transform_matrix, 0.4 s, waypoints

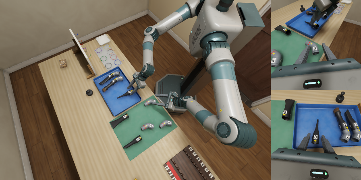R 551 340 59, 49 29 -82, 50 -87 -1, 51. L 341 402 72, 74 -24 -63, -23 -97 9, 58. Camera 449 768 995, 6 -42 -90, -99 -12 -1
right matrix: 0.718 0.495 0.489 0.551 0.404 -0.869 0.287 0.340 0.567 -0.009 -0.823 0.059; gripper: 0.051
left matrix: 0.633 -0.231 0.739 0.341 -0.077 -0.969 -0.236 0.402 0.770 0.093 -0.631 0.072; gripper: 0.058

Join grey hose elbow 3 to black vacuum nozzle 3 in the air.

right matrix: 0.716 0.501 0.486 0.556 0.404 -0.865 0.296 0.343 0.569 -0.015 -0.822 0.022
left matrix: 0.692 -0.132 0.709 0.350 -0.090 -0.991 -0.096 0.403 0.716 0.002 -0.698 0.020
